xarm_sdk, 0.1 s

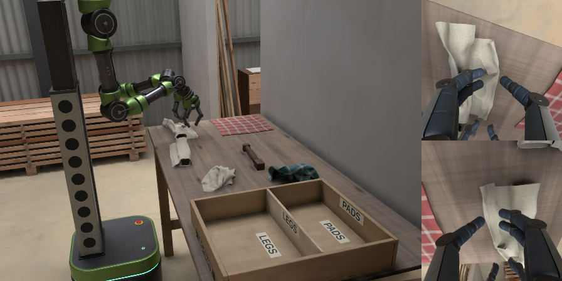R 478 -75 65, 0 5 -100, -100 0 0, 24, tips 0 -21 145, 12 20 147, -12 19 146. L 459 71 64, 0 -4 -100, 98 19 0, 27, tips 0 23 145, 12 -21 147, -12 -21 146. Base. Camera 104 -1969 685, 23 91 -35, 97 -26 -4
right.set_servo_cartesian([478.3, -75.4, 65.4, 179.8, 2.9, -90.2])
right.set_gripper_position(160)
right.move_thumb(0.0, -20.9, 145.1)
right.move_index(11.5, 20.4, 146.9)
right.move_middle(-11.5, 19.5, 146.1)
left.set_servo_cartesian([459.5, 71.3, 64.2, -179.8, 2.2, 101.1])
left.set_gripper_position(182)
left.move_thumb(0.0, 22.9, 145.2)
left.move_index(11.5, -21.2, 146.7)
left.move_middle(-11.5, -21.2, 146.4)
base.move(0.0, 0.0, 0.0)

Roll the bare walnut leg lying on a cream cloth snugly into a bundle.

right.set_servo_cartesian([478.7, -79.6, 64.7, 179.9, 2.8, -90.1])
right.set_gripper_position(158)
right.move_thumb(0.0, -20.8, 145.3)
right.move_index(11.5, 20.3, 147.0)
right.move_middle(-11.5, 20.0, 146.9)
left.set_servo_cartesian([459.8, 68.5, 60.6, -179.9, 1.1, 108.7])
left.set_gripper_position(181)
left.move_thumb(0.0, 23.0, 145.1)
left.move_index(11.5, -21.2, 146.6)
left.move_middle(-11.5, -20.8, 146.3)
base.move(-0.1, 0.0, 0.0)
